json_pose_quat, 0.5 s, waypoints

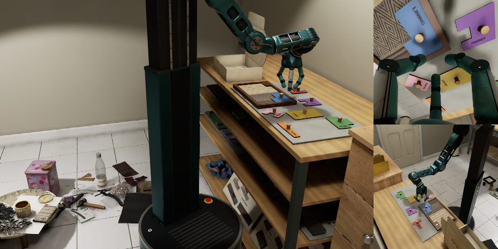R 195 434 100, 2 2 -100, 99 13 2, 39, tips 0 -28 152, 24 14 152, -24 14 152. Base. Camera 1185 -946 675, -71 56 -42, 62 79 -1
{"arm": {"position": [0.195, 0.434, 0.100], "rotation": [0.001, 0.661, 0.750, 0.011], "gripper": 0.039, "thumb": [0.000, -0.028, 0.152], "index": [0.024, 0.014, 0.152], "middle": [-0.024, 0.014, 0.152]}, "base": [0.000, 0.000, 0.000]}

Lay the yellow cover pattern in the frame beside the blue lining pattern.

{"arm": {"position": [0.309, 0.396, 0.099], "rotation": [0.000, 0.861, 0.508, 0.001]}}
